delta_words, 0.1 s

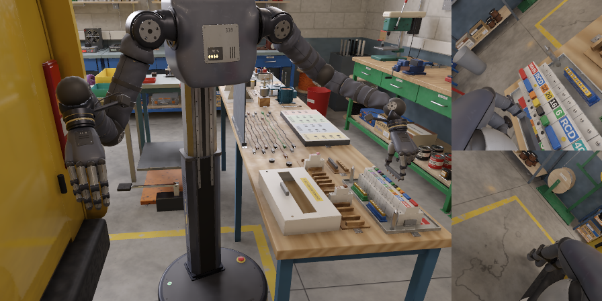R -280 382 639, 0 100 0, 42 0 -91, 96, tips 15 -12 123, 21 106 124, 4 106 125, -13 107 122, -28 104 102. L 598 549 1044, -1 100 1, -10 -1 100, 59, tips 15 5 125, 15 -93 126, 6 -44 63, -10 -42 56, -22 -42 51. Base. Camera 664, 0 41 91, 100 0 0

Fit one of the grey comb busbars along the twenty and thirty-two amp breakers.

R right 0 tipaway 0t500500500 L right 15 down 5 near 47 tipaway 0 close 15t500483503i500517501m500500500r500501501l500500500 B500500500
